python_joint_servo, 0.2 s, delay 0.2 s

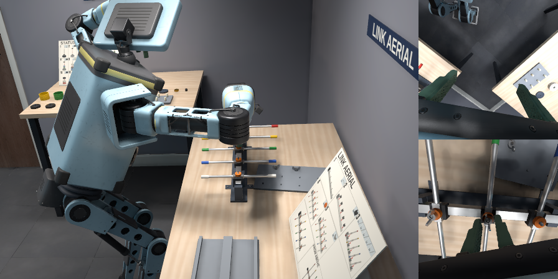R joints 119 51 -92 115 89 -88 -103, 463 -224 872, 0 0 -100, -21 -98 0, 24. L joints 43 116 25 126 135 -103 44, 290 356 1136, 0 0 -100, 0 100 0, 110. Torso joints 365. Base. Camera -213 -1485 1628, 36 81 -46, 90 -43 -7
right.servo_j([2.083, 0.883, -1.603, 2.015, 1.549, -1.533, -1.799])
right.gripper.move(0.024)
left.servo_j([0.757, 2.031, 0.438, 2.192, 2.353, -1.791, 0.764])
left.gripper.move(0.110)
torso.move(0.365)
base.move(0.000, 0.000, 0.000)

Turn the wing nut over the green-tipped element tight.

right.servo_j([2.074, 0.881, -1.607, 2.010, 1.542, -1.527, -1.801])
